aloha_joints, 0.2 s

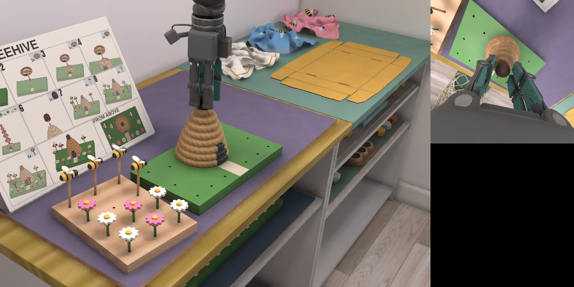R joints 151 -12 -11 106 21 -48 159, 714 -231 942, -1 0 -100, 4 -100 0, 35. Torso joints 494. Camera 350 752 1414, 28 -83 -49, -94 -35 5
[2.629, -0.204, -0.191, 1.857, 0.365, -0.842, 2.781, 0.31, 0.494]

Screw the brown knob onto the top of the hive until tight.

[2.638, -0.179, -0.170, 1.855, 0.322, -0.839, 2.706, 0.31, 0.495]
